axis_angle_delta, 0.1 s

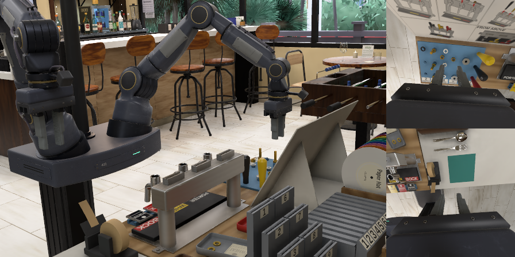R 431 -412 311, 0 0 -100, 0 -100 0, 30. L 530 387 149, 0 0 -100, 1 -100 0, 30. Base. Camera 1292 -952 579, -63 74 -25, 77 64 -4

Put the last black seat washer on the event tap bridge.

left position: 0.8 6.0 -2.2; rotation: 0.74 -0.66 0.08 0.3
